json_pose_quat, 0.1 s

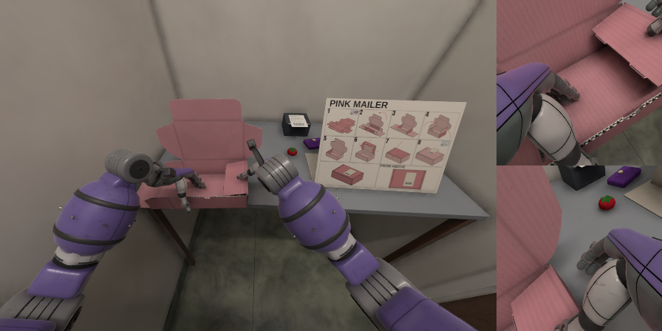R 577 19 68, 34 62 -71, 72 -65 -23, 78, tips 17 -1 124, 21 91 126, 4 92 126, -12 91 122. L 492 196 31, -19 -29 -94, -98 10 17, 92, tips 16 6 123, 21 -101 126, 4 -103 125, -10 -105 121. Base. Head 4 44. Camera 183 5 475, 72 4 -69, 6 -100 0
{"right": {"position": [0.577, 0.019, 0.068], "rotation": [0.248, -0.862, -0.335, -0.291], "gripper": 0.078, "thumb": [0.017, -0.001, 0.124], "index": [0.021, 0.091, 0.126], "middle": [0.004, 0.092, 0.126], "ring": [-0.012, 0.091, 0.122]}, "left": {"position": [0.492, 0.196, 0.031], "rotation": [0.173, 0.669, -0.721, 0.044], "gripper": 0.092, "thumb": [0.016, 0.006, 0.123], "index": [0.021, -0.101, 0.126], "middle": [0.004, -0.103, 0.125], "ring": [-0.010, -0.105, 0.121]}, "base": [0.000, 0.000, 0.000], "head": [0.061, 0.766]}

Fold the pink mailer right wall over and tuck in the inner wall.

{"right": {"position": [0.571, 0.016, 0.066], "rotation": [0.207, -0.892, -0.304, -0.262], "gripper": 0.076, "thumb": [0.009, 0.000, 0.124], "middle": [0.004, 0.093, 0.125], "ring": [-0.012, 0.092, 0.122]}, "left": {"position": [0.487, 0.189, 0.011], "rotation": [0.216, 0.656, -0.723, 0.026], "thumb": [0.015, 0.005, 0.123], "index": [0.021, -0.103, 0.125], "middle": [0.004, -0.103, 0.126], "ring": [-0.009, -0.099, 0.124]}}
